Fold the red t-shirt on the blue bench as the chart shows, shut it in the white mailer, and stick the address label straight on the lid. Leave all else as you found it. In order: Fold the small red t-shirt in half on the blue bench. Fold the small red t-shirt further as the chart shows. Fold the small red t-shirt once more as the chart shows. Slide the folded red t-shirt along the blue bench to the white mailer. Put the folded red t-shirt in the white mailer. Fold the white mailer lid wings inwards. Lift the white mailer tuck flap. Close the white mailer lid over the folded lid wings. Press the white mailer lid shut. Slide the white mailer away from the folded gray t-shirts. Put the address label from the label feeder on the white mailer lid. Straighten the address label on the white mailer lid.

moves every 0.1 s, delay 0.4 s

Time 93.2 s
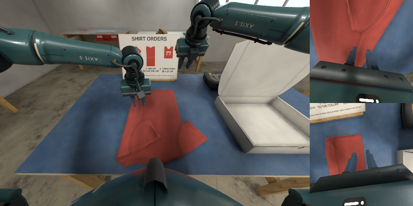C542 R536552373498590543600499508028e591512298 L484583337499599512401500489028e417513303 E500542

L535506484499495500500
L537507486500496499500
L540508487500496499500e538502503
L542509488500495500500e542502501
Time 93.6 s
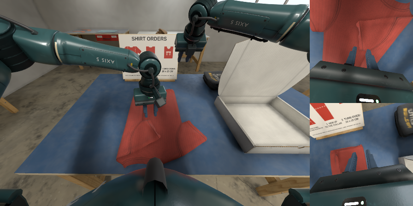C542 R536548381500584555600500500028e589511299 L498585324500600501402500483028e428512306 E500542

L544509489500495500500
L547510491500495499500
L548511492500495499500
L545511494501496500500
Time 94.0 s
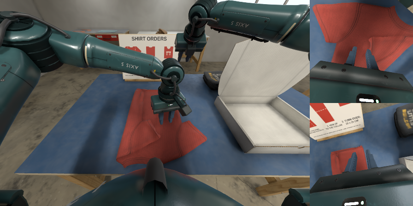C542 R536548381501583556600500499028e590511299 L514588318500600500403500476028e443513308 E500542

L541509496501496500500
L534508498
L526506499500498499500
L514503500
